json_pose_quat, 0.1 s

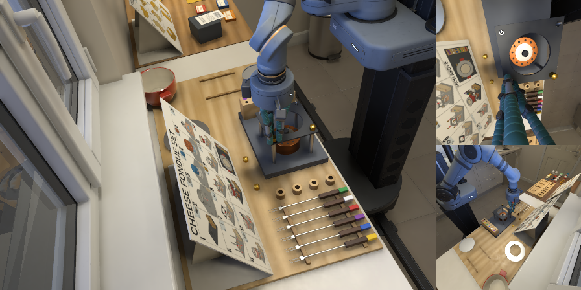R 475 284 944, 0 0 -100, -82 -57 0, 14. Base. Camera 694 929 1662, -7 -68 -73, -96 24 -13
{"arm": {"position": [0.475, 0.284, 0.944], "rotation": [0.001, -0.885, 0.465, -0.001], "gripper": 0.014}, "base": [0.000, 0.000, 0.000]}

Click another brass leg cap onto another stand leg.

{"arm": {"gripper": 0.028}}
